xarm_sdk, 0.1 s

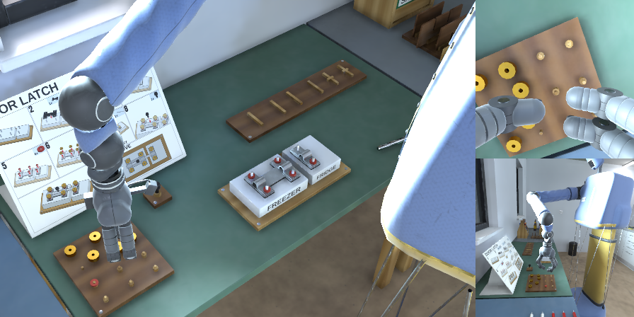R 640 223 99, -1 1 -100, -69 72 1, 18, tips 0 -21 159, 15 20 160, -15 20 160. Base. Camera 48 766 1111, 36 -61 -71, -86 -52 1
arm.set_servo_cartesian([640.2, 222.6, 99.3, 179.3, -0.3, -136.1])
arm.set_gripper_position(99)
arm.move_thumb(0.0, -20.7, 158.6)
arm.move_index(15.2, 19.7, 160.3)
arm.move_middle(-15.2, 19.6, 159.8)
base.move(0.0, 0.0, 0.0)

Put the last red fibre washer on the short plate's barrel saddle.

arm.set_servo_cartesian([662.6, 267.5, 82.8, 179.7, 0.1, -150.1])
arm.set_gripper_position(101)
arm.move_thumb(0.0, -20.8, 158.6)
arm.move_index(15.2, 19.7, 159.6)
arm.move_middle(-15.2, 19.7, 159.7)
